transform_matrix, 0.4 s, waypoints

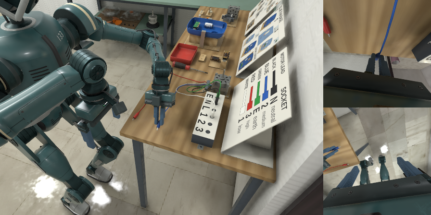R 412 -128 242, 0 0 -100, 0 -100 0, 110. L 470 109 59, 17 -43 -89, 98 9 15, 12. Base. Camera 725 -427 730, -29 64 -71, 90 43 1
right matrix: 1.000 0.000 0.000 0.412 0.000 -1.000 0.000 -0.128 0.000 0.000 -1.000 0.242; gripper: 0.110
left matrix: -0.019 0.985 0.173 0.470 0.898 0.093 -0.430 0.109 -0.439 0.147 -0.886 0.059; gripper: 0.012
base: 0.000 0.000 0.000

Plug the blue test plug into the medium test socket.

left matrix: 0.240 0.945 0.223 0.522 0.970 -0.223 -0.100 0.129 -0.044 0.240 -0.970 0.095; gripper: 0.000
